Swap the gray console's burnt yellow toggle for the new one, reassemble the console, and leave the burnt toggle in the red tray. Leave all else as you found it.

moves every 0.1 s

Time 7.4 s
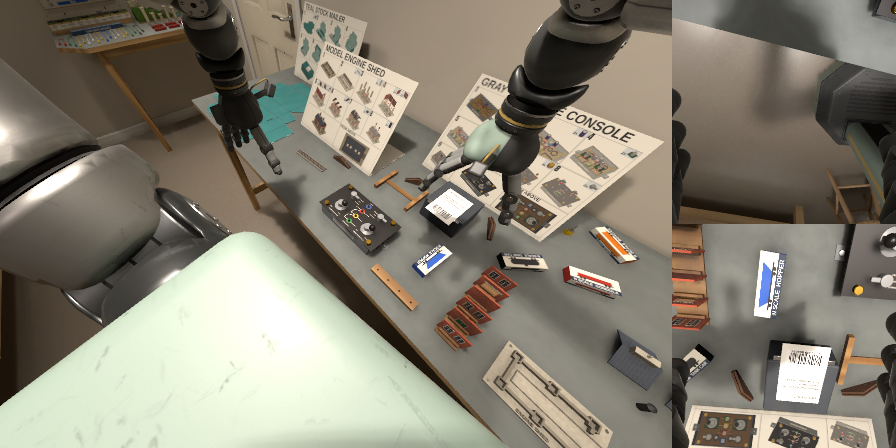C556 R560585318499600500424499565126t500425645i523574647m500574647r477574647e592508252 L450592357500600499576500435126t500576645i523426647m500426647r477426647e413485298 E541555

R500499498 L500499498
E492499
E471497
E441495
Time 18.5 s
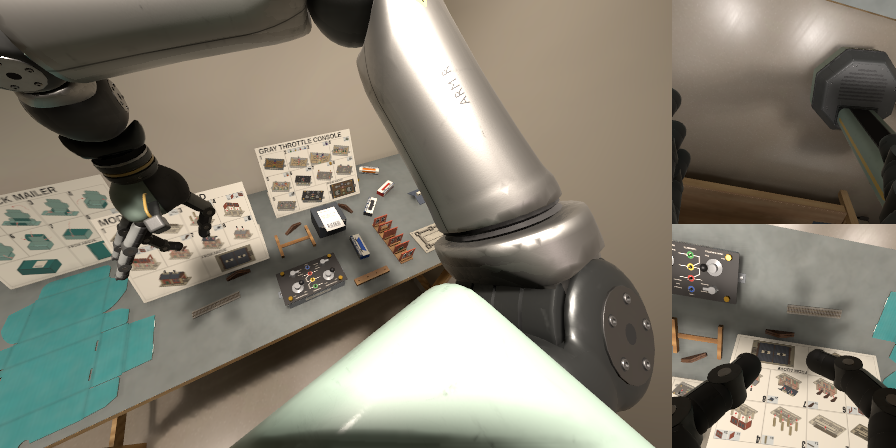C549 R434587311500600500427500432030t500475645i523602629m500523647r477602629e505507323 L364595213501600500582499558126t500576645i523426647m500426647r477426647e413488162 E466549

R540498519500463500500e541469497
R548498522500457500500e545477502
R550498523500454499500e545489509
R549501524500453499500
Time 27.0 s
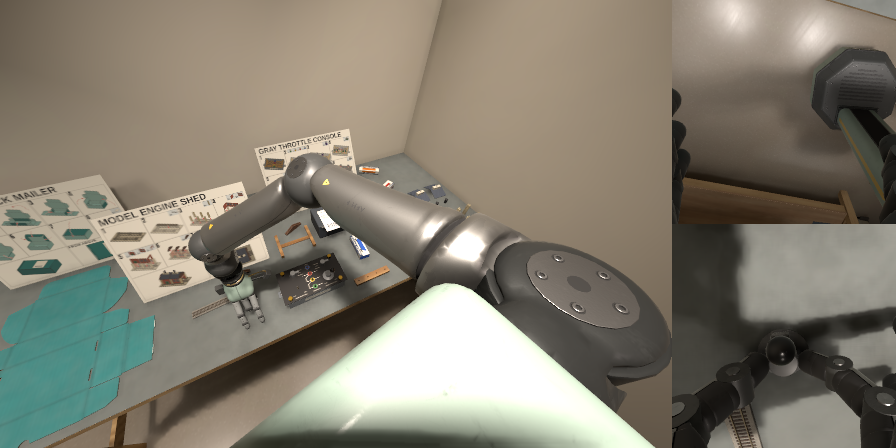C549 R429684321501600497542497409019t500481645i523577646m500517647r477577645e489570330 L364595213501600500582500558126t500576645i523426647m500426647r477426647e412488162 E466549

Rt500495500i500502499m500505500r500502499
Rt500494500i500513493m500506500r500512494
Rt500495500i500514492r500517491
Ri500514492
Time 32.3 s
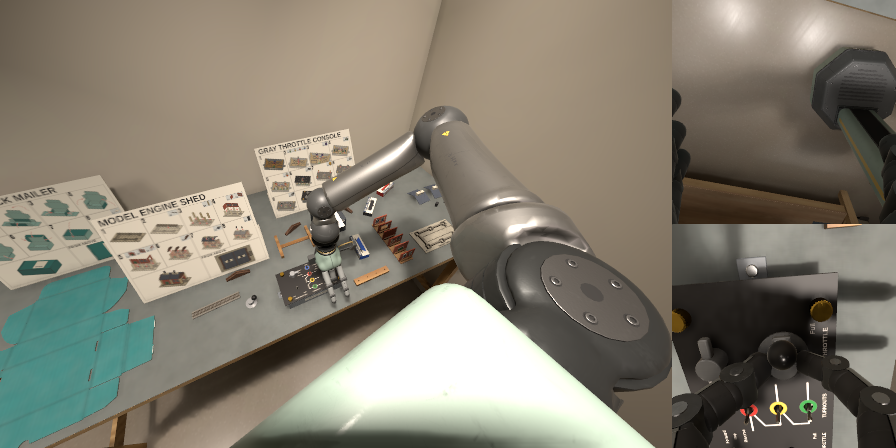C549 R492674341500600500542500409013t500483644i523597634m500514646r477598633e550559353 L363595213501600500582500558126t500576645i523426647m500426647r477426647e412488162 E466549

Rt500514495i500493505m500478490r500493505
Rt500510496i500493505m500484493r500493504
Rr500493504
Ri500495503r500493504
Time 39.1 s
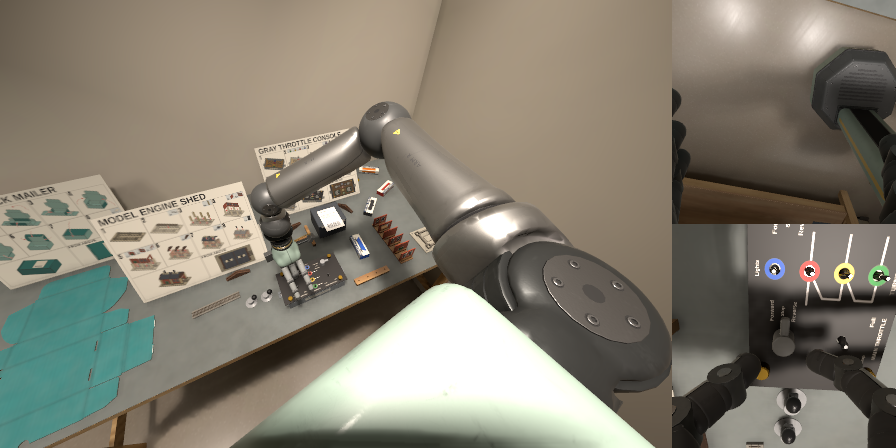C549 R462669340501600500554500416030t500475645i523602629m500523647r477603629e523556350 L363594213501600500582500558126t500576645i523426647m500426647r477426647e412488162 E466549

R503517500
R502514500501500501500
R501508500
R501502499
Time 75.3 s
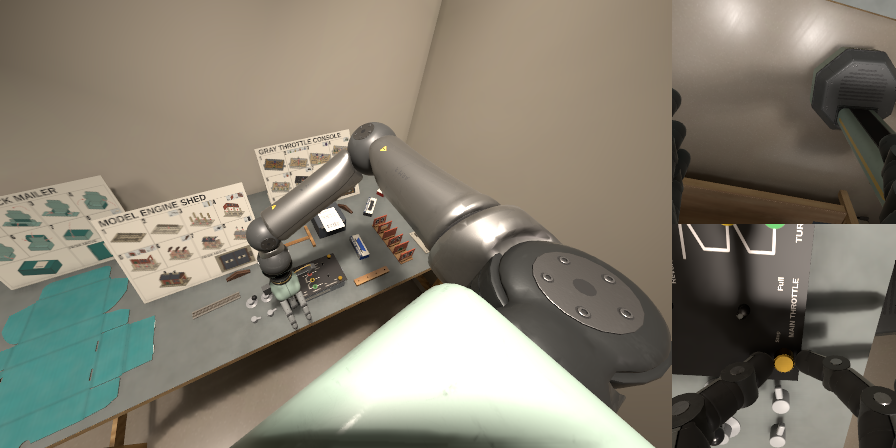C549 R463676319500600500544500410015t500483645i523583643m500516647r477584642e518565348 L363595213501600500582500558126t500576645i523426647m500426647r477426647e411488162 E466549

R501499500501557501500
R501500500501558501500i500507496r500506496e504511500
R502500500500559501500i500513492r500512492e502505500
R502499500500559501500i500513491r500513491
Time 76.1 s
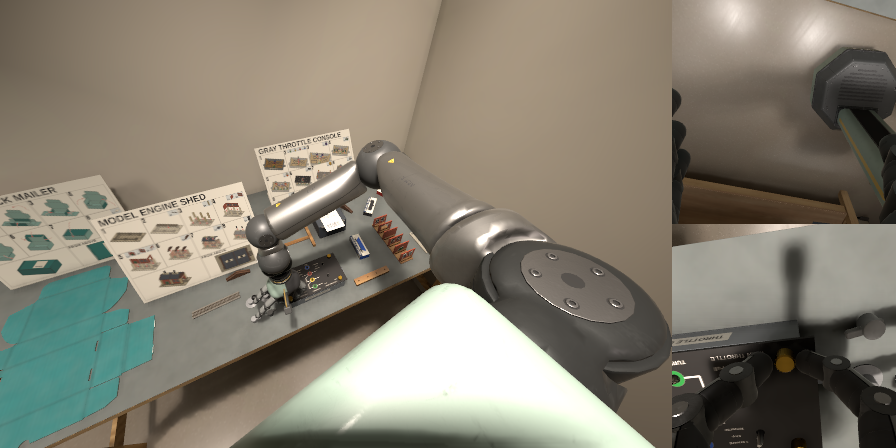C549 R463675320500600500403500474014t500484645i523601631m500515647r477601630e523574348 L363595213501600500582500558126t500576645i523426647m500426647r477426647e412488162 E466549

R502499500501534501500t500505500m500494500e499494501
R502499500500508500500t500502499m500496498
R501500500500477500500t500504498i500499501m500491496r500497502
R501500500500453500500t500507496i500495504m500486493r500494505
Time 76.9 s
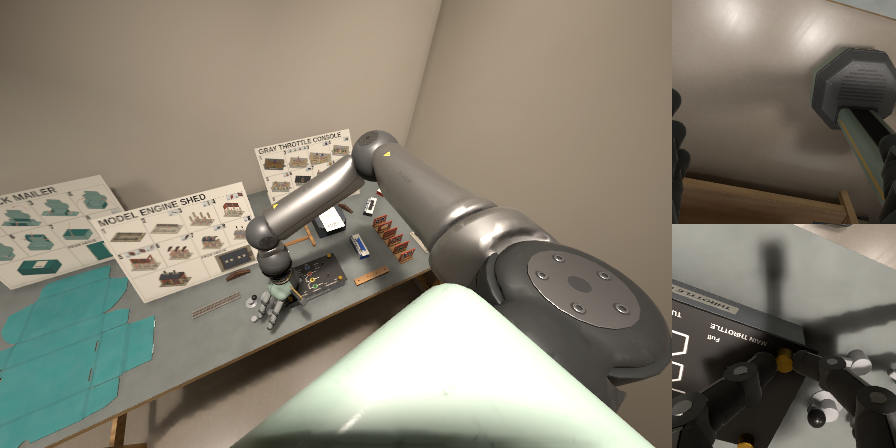C549 R463675320500600500445500416009t500486644i523596635m500513646r477595636e520568348 L363595213501600500582500558126t500576645i523426647m500426647r477426647e412488162 E466549

R501498499500442500500i500494505r500493504e493487499
R501498499500442500500r500493504
R501499500500442499500i500497502r500493504e491485498
R501499500500442499500r500493504
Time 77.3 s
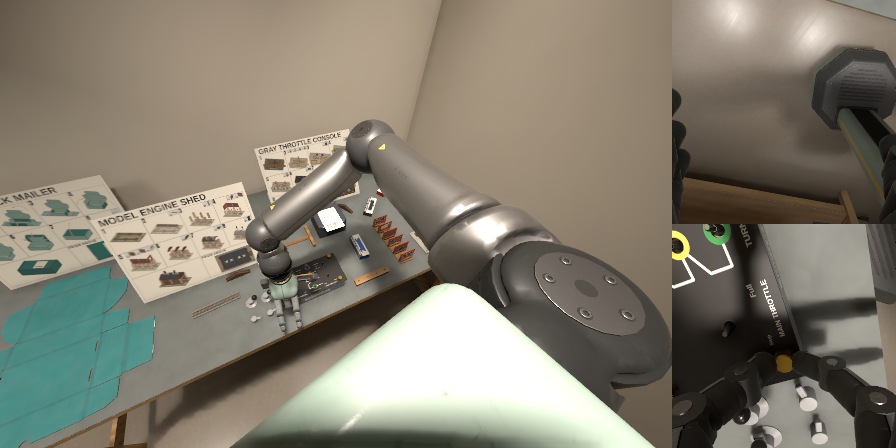C549 R463675319500600500530500405009t500486645i523589640m500512646r477587641e516562347 L363595213501600500582500558126t500576645i523426647m500426647r477426647e412488162 E466549

R501498500500441500500r500493504e490483497
R501499500500442500500
R501499500500442499500r500496502
R502498500500446499500
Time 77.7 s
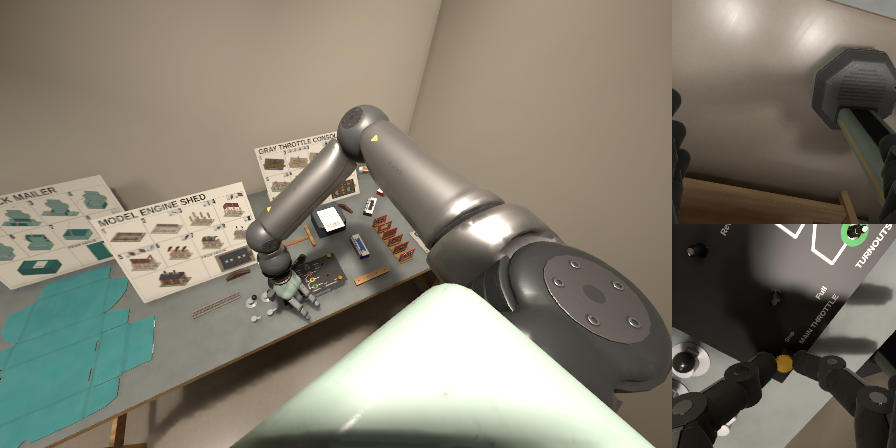C549 R463675319500600500593500463009t500486644i523587641m500513646r477580644e512555346 L363595213501600500582500558126t500576645i523426647m500426647r477426647e412488162 E466549

R502499500500466500500
R501499500500488500500
hold
hold
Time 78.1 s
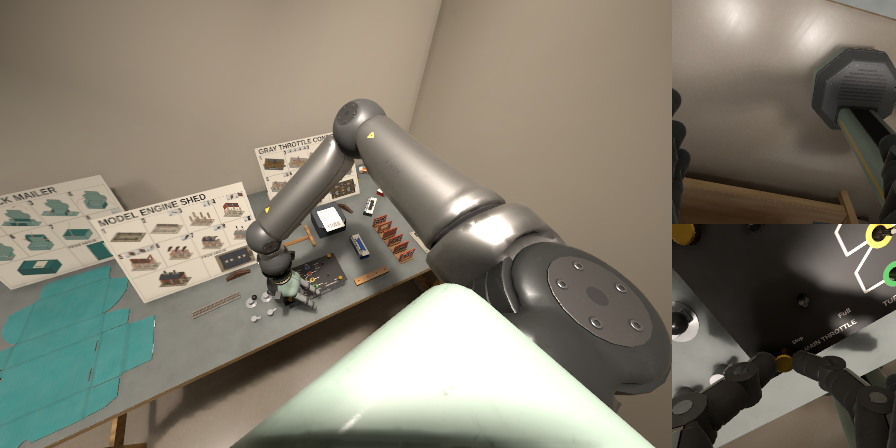C549 R463675319500600500600500493009t500486645i523587641m500513646r477579645e511553345 L363595213501600500582500558126t500576645i523426647m500426647r477426647e412488162 E466549

hold
hold
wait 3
R501498500t500504499i500501499m500493498e504505502
R501498500500503500500t500501500i500501500m500499500e508511504
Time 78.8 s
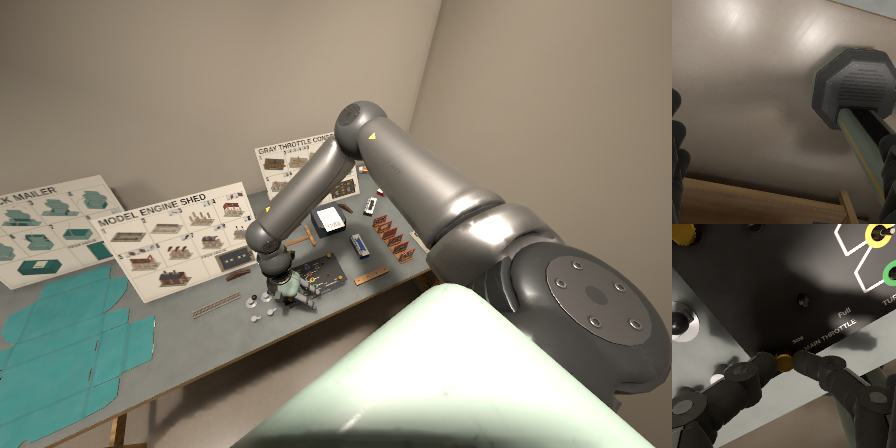C549 R463675319500600500600500492009t500486645i523587642m500513647r477579645e511554346 L363595213501600500582500558126t500576645i523426647m500426647r477426647e412488162 E466549

R501499500500524501500t500499500m500501500e511517505
R501499500500547501500i500501499
R501500499500557501500t500498500m500500499
R501500499500559501500m500500499
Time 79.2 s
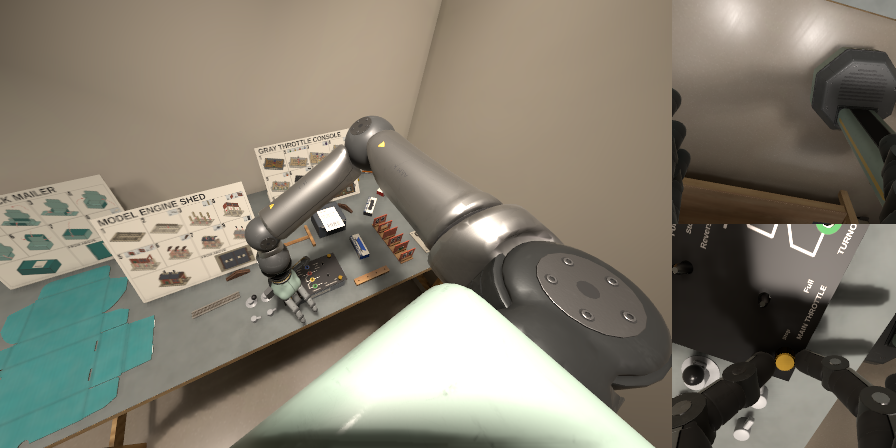C549 R463675319500600500571500430013t500485645i523586641m500515647r477579645e516561348 L363594213501600500582500558126t500576645i523426647m500426647r477426647e412488162 E466549

R501500500500557501500t500498500m500501499e506514501
R501499500500558501500
R501499500500559501500m500501500
R502500500500559500500t500499500i500504498r500506497e503508500
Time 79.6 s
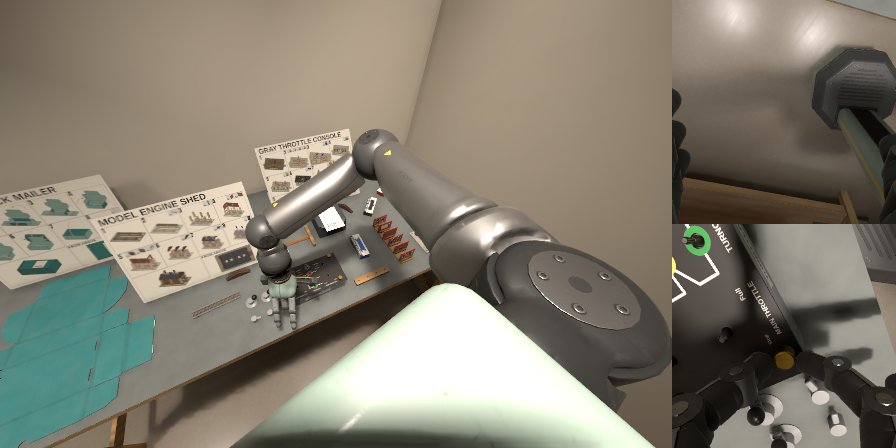C549 R463675320500600500491500400015t500483645i523587641m500516646r477579645e520568348 L363595213501600500582500558126t500576645i523426647m500426647r477426647e412488162 E466549

R502500500500559500500t500499500i500510494r500514492
R501500499500557501500t500499500i500511492r500518489e503511499
R502500499501558501500i500510492r500515489
R502499500501559501500t500502500i500509493m500499500r500513490
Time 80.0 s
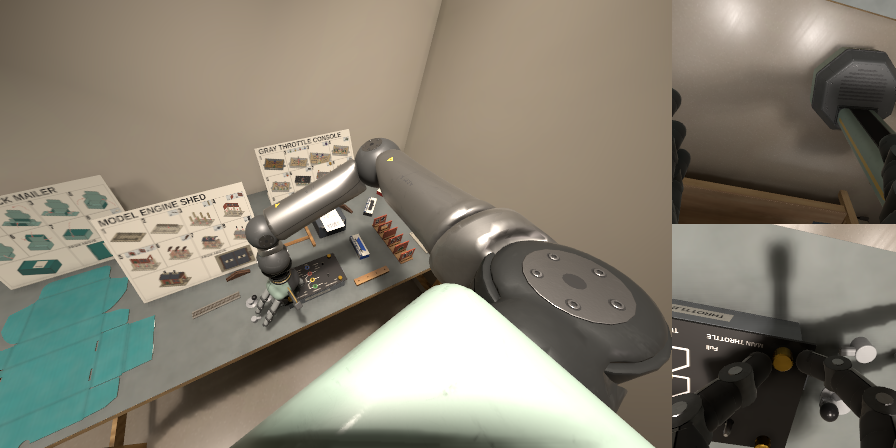C549 R463675320500600500417500444016t500482645i523596635m500516646r477596634e522572348 L363595213501600500582500558126t500576645i523426647m500426647r477426647e412488162 E466549

R502499500500559501500t500505500m500495500e501506499
R502499500500554501500r500505496e498497500
R501499500500533500500t500505500m500495500
R501500499500508500500t500502499m500498499
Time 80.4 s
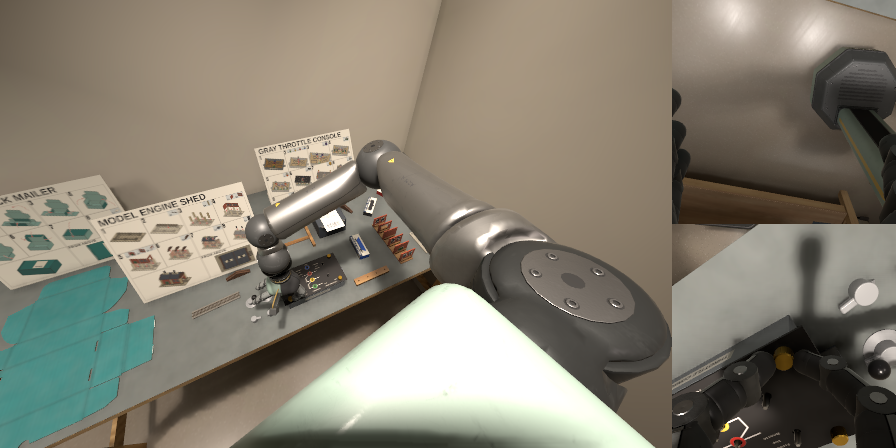C549 R463675320500600500400500503011t500485646i523602629m500513647r477602629e522573348 L363595213501600500582500558126t500576645i523426647m500426647r477426647e412488162 E466549

R501500499500477500500t500504498i500498502m500493497r500498502
R501499500500453500500t500508497i500494505m500489495r500494505e494489500
R501499500500443500500t500509496m500487494
R501499500499441499500i500494505m500487495r500494505
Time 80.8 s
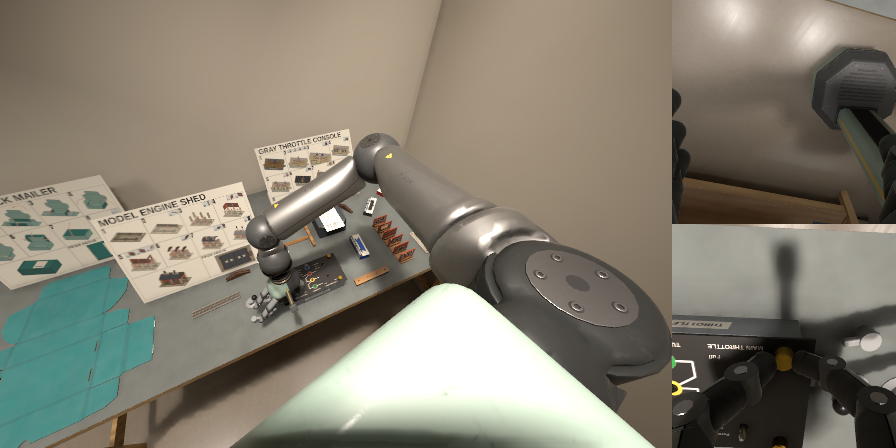C549 R463675320500600500421500439009t500486645i523597633m500512646r477598633e521570348 L363595213501600500582500558126t500576645i523426647m500426647r477426647e412488162 E466549

R501499499499443499500i500494505r500494505
R501499499500442500500i500494505r500494505
R501499499500442500500i500493505r500493505
R501499500500441499500
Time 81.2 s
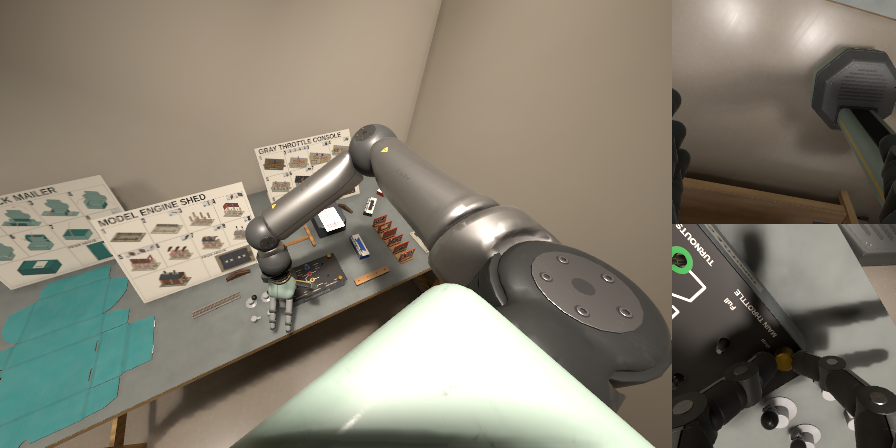C549 R463675320500600500486500401009t500486645i523592638m500512646r477592638e518565348 L363595213501600500582500558126t500576645i523426647m500426647r477426647e412488162 E466549

R501499500500441499500
R501499500500442499500i500497502r500497502e491485498 Le499500502
R501499500500442500500
R501499500500442500500
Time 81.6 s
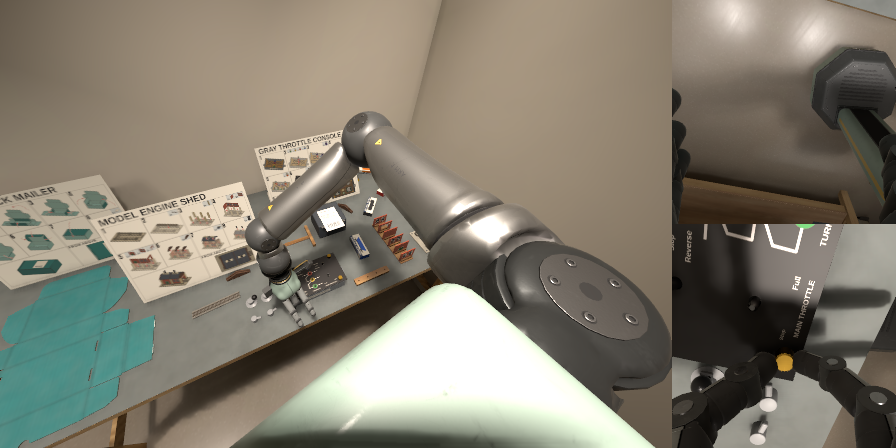C549 R463675319500600500568500427009t500486644i523588641m500513646r477588641e515559347 L363595213501600500582500558126t500576645i523426647m500426647r477426647e412488162 E466549

R502499500500442499500e488483495
R502499501500446499500t500506498m500490496
R501499501500466500500t500502499m500497499
R501499501500492500500t500499500i500501500m500501500r500501500e504507502
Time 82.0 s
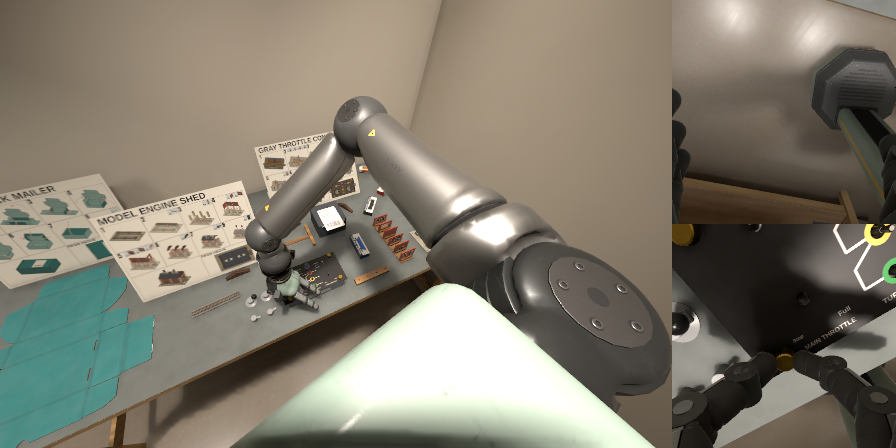C549 R463674319500600500600500492010t500486645i523587641m500514647r477587641e511552346 L363594213501600500582500558126t500576645i523426647m500426647r477426647e413488162 E466549

R501499500500521500500
R502500500500544501500t500499500
R501500500500553501500t500498500m500500499
R501499499500554501500t500497500m500502500
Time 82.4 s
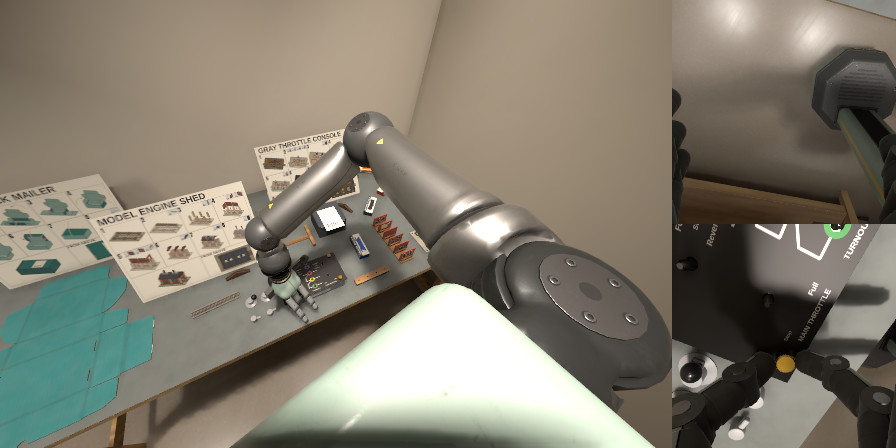C549 R463674319500600500575500433013t500485645i523586642m500515647r477586642e515559347 L363594213501600500582500558126t500576645i523426647m500426647r477426647e412488162 E466549

R501499499500555501500m500502500
R501500500501554501500t500499500m500501500
R501500500501554500500t500499500i500508494r500508494e504512500
R501500500500555500500i500507495r500507495
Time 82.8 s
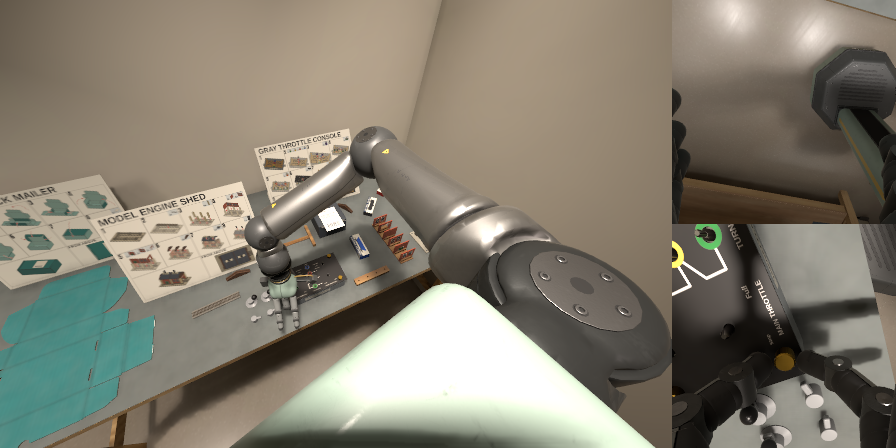C549 R463675320500600500501500400016t500483645i523587641m500516647r477587641e519567348 L363595213501600500582500558126t500576645i523426647m500426647r477426647e412488162 E466549

R501500500500554501500i500514490r500514490e503507500
R502500500500553501500t500499500i500512491r500512491
R502498500500554501500i500509493r500509493e504508500
R502499499500555501500
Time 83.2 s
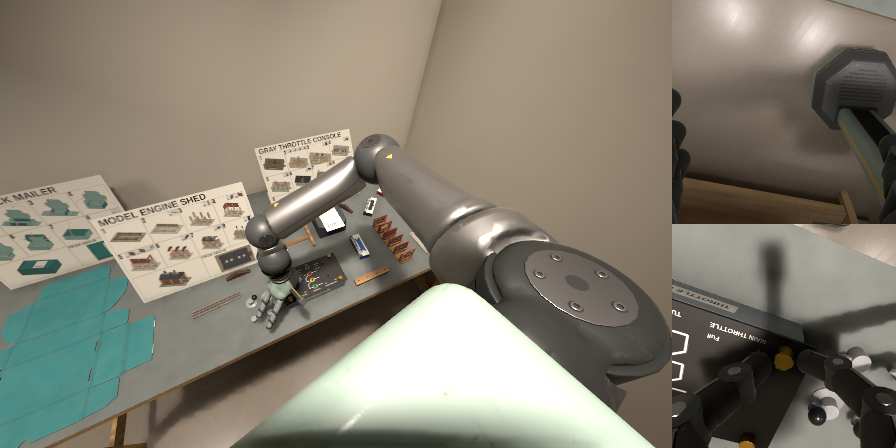C549 R463675320500600500427500431017t500482645i523597634m500516647r477597634e521570348 L363595213501600500582500558126t500576645i523426647m500426647r477426647e412488162 E466549

R502500499501555501500i500504497r500504497
R502500500501554500500t500501500i500506494m500498500r500506495e503511499
R501499500500555501500t500505500m500495500e500500500
R501499499500550501500i500504496e499498500
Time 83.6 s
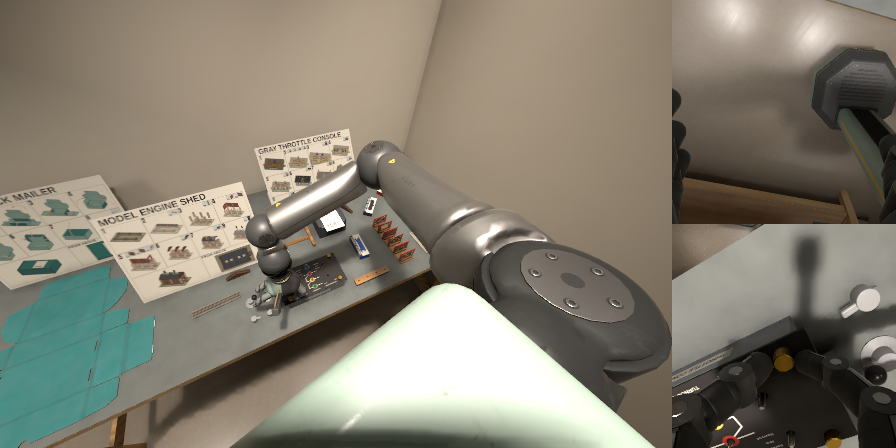C549 R463675320500600500400500506013t500484645i523601630m500514647r477602630e523574348 L363595213501600500582500558126t500576645i523426647m500426647r477426647e412488162 E466549

R502499500500532500500m500495500
R502500500500508500500t500501500m500498500
R501500500500479500500t500503498i500499501m500493497
R501499500500456500500t500506497i500496503m500488495r500497503e494490500
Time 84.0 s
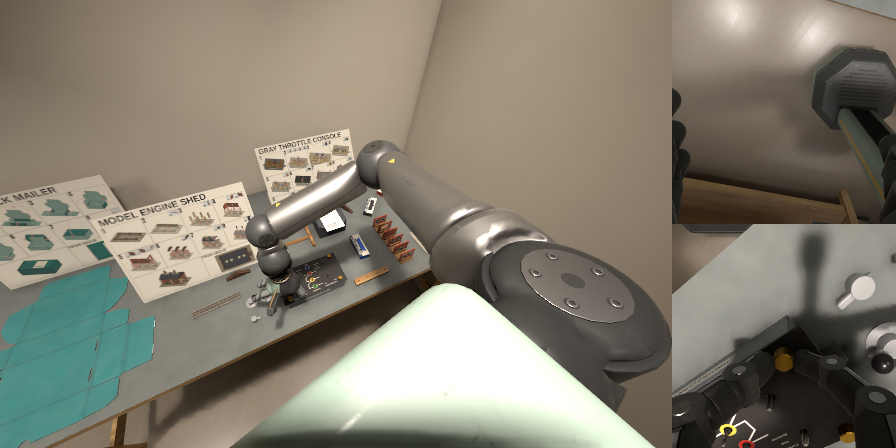C549 R463675320500600500401500511011t500485645i523602629m500513647r477602630e522573348 L363595213501600500582500558126t500576645i523426647m500426647r477426647e412488162 E466549

R501499500500447500500t500508497i500494505m500486494r500493506
R501499500500446499500i500494505r500492506
R501499500500446499500t500508497i500494505r500493506
R501499500499445500500i500494505r500494505
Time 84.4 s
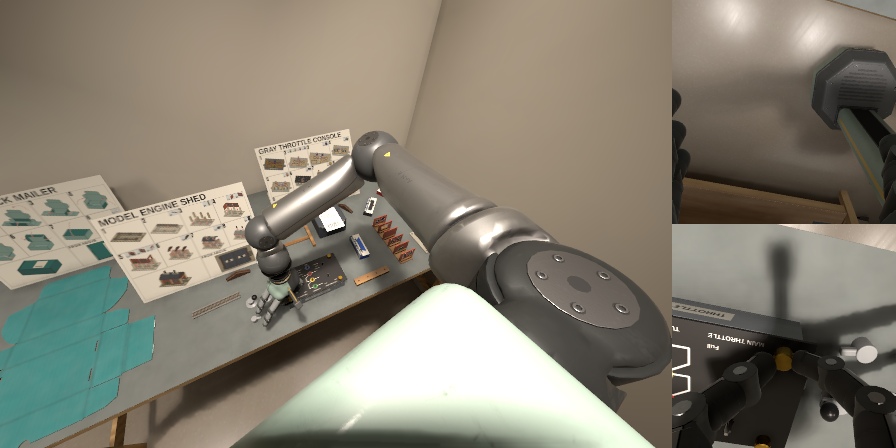C549 R463675320500600500431500427009t500486644i523595635m500512647r477594636e520569348 L363595213501600500582500558126t500576645i523426647m500426647r477426647e412488162 E466549

R501499500499446500500i500493504r500493504
R501499500500445499500i500493504
R501499500500445499500i500493504r500497502
R501499500500446500500i500494504e491485498
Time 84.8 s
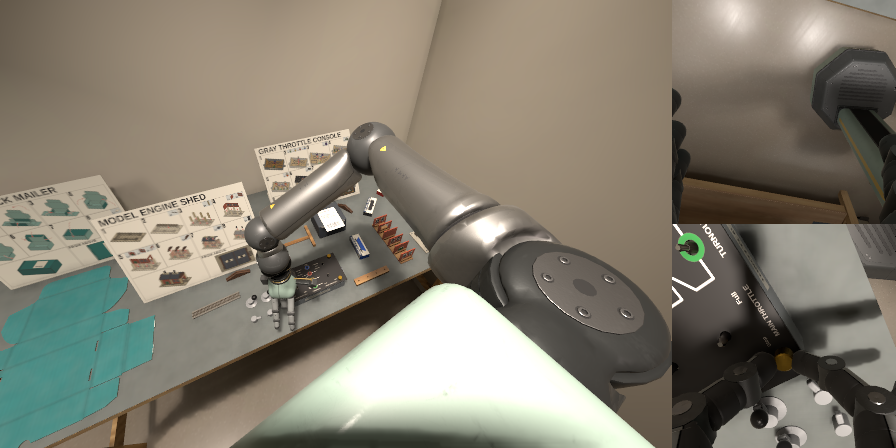C549 R463675320500600500507500400009t500486644i523587640m500512647r477585643e517564348 L363595213501600500582500558126t500576645i523426647m500426647r477426647e412488162 E466549

R501499500500446500500
R501499500500445500500i500494503
R501499500500445500500i500493504
R501499500500445499500
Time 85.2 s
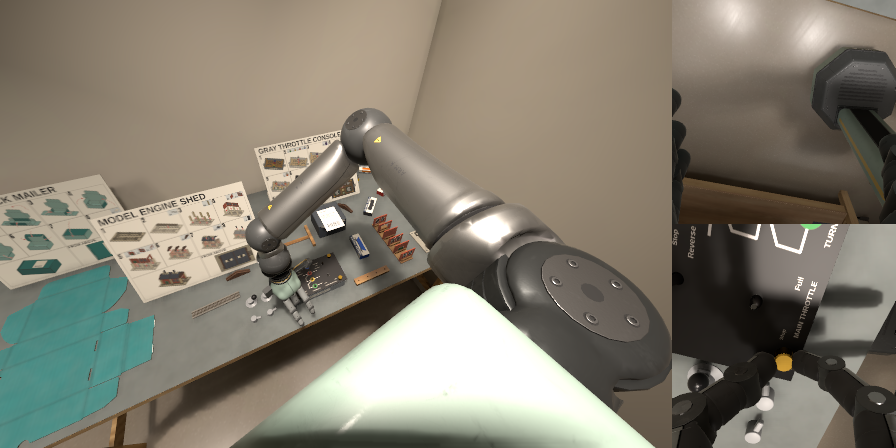C549 R463675319500600500579500438009t500486644i523581644m500512647r477586642e514558347 L363594213501600500582500558126t500576645i523426647m500426647r477426647e412488162 E466549

R501499500500445499500e498499500
R501499501500450500500
R501499501500469500500
R501499500500489500500
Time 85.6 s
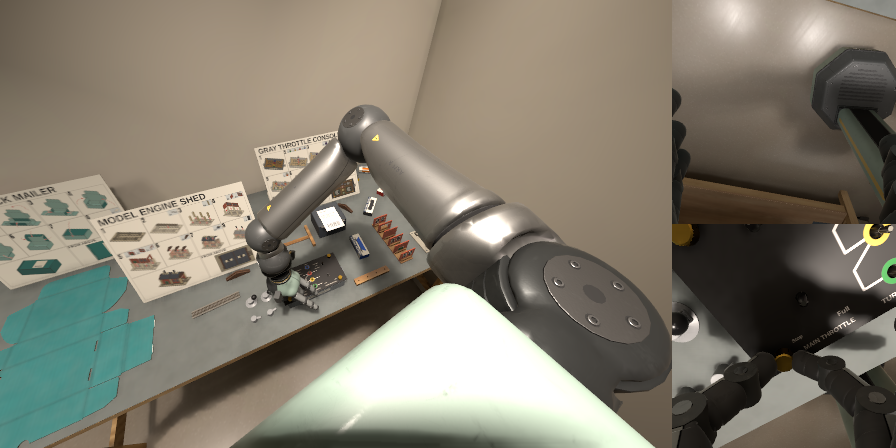C549 R463675319500600500600500493009t500486644i523578645m500512647r477586642e513556347 L363594213501600500582500558126t500576645i523426647m500426647r477426647e412488162 E466549

hold
hold
Rt500505498m500489496r500502499
R501499501500504500500t500502500m500496499r500501500
R501499500500525501500t500499500m500501500
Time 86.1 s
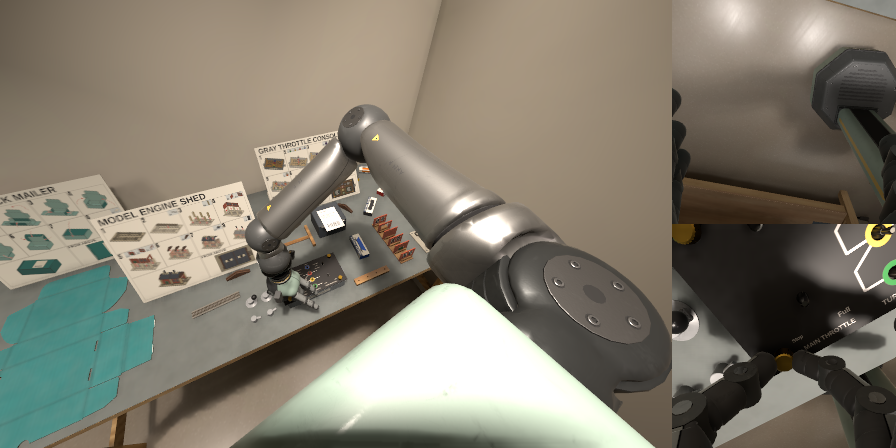C549 R463675319500600500600500491009t500486644i523578645m500513647r477587641e513556347 L363594213501600500582500558126t500576645i523426647m500426647r477426647e412488162 E466549

R501500500500548501500
R501500500500558501500t500499500
R501500500500559500500t500499500m500500499
R501500500501559500500t500497500i500502499m500502500r500502499
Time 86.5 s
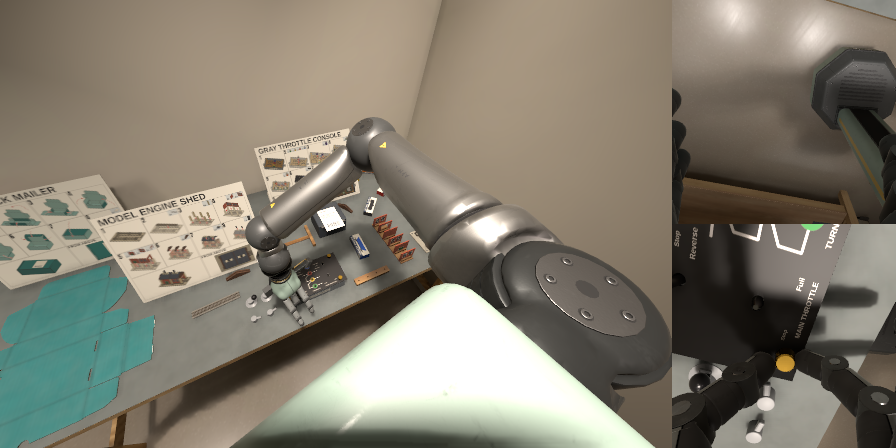C549 R463675320500600500563499422013t500485645i523578645m500515647r477586642e517563348 L363594213501600500582500558126t500576645i523426647m500426647r477426647e412488162 E466549

R501500499501557501500e504513500
R501499499500558501500t500499500m500501500
R501499499500559501500t500499500i500511494r500508495
R502500500500558501500i500514492r500511492
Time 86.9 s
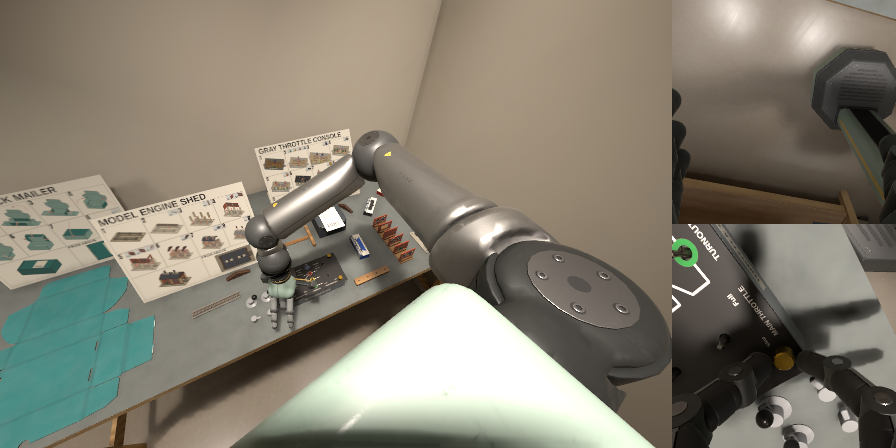C549 R463675320500600500480500402016t500483645i523581644m500516647r477588640e521569348 L363595213501600500582500558126t500576645i523426647m500426647r477426647e412488162 E466549

R502500500501558501500i500517489r500508494e504512499
R502500500500559500500i500512492
R502499499500559500500t500501500i500511491m500497499r500508493e502508499
R502499499501558501500t500505500m500494499r500507494e500500500
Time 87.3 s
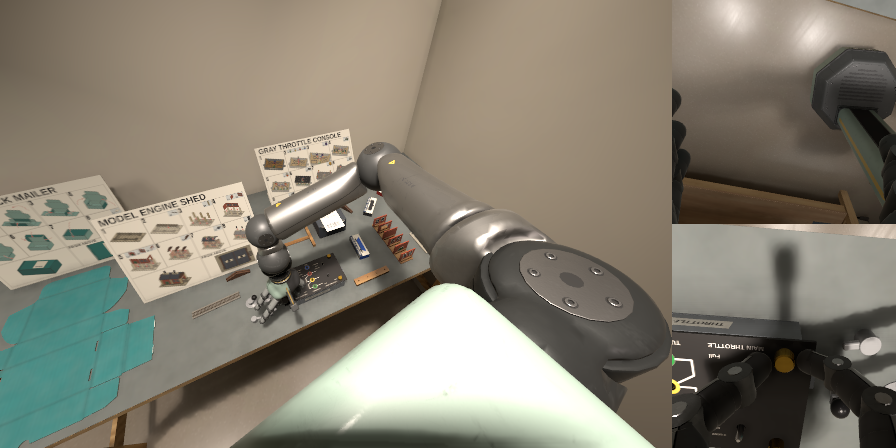C549 R463675320501600500411500454016t500482645i523598633m500516647r477597634e523575348 L363595213501600500582500558126t500576645i523426647m500426647r477426647e412488162 E466549

R501499500501553501500e497495500
R501500500500535501500m500495500
R502500500500517500500t500502499m500496498
R502499499500526500500t500506497i500496503m500490495r500498502
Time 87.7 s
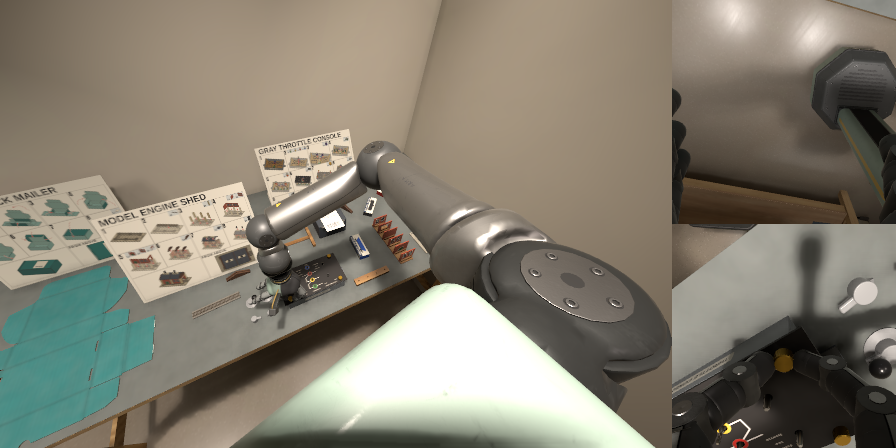C549 R463675320500600500400500507011t500485645i523603629m500513647r477602630e523574348 L363595213501600500582500558126t500576645i523426647m500426647r477426647e412488162 E466549

R502500499500542501500t500510495i500494505m500484492r500494505
R502500499500531501500t500510495i500494505m500482492
R502499499500508500500t500510496i500494505r500494505
R501499499500477500500i500494505r500494505
